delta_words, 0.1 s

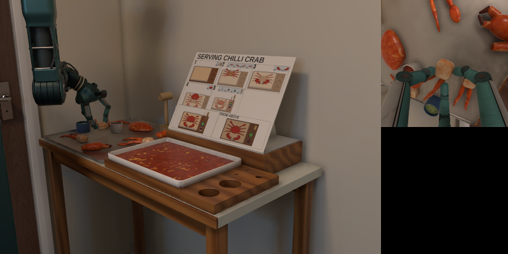R -369 361 1519, 21 97 16, -88 25 -41, 37, tips 0 -30 153, 24 14 152, -19 11 151. Base. Camera 434, 0 25 97, 100 2 0

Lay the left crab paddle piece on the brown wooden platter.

R right 18 up 10 near 6 tipaway 6 cw 10 tipleft 4 close 15t500515494i488485493m504495498 B500500500
